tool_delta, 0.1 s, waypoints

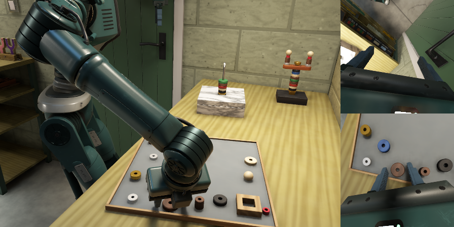R 6 405 473, -12 87 49, 97 0 23, 48. L -55 131 1394, 0 100 0, -12 0 99, 110. Base. Camera 436, 0 40 92, 100 -1 0

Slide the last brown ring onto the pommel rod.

R498500503 L500501500 B500500501
